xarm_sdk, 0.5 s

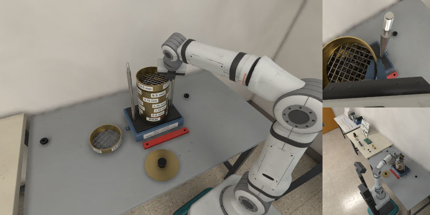R 575 44 1053, 42 -25 -87, -54 -84 -2, 4. Base. Camera 68 422 1489, 59 -40 -70, -53 -85 3
arm.set_servo_cartesian([574.8, 44.1, 1052.7, -179.0, -29.4, -33.0])
arm.set_gripper_position(33)
base.move(0.0, 0.0, 0.0)

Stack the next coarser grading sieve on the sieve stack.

arm.set_servo_cartesian([574.9, 44.1, 1047.5, -179.0, -29.4, -33.0])
arm.set_gripper_position(234)
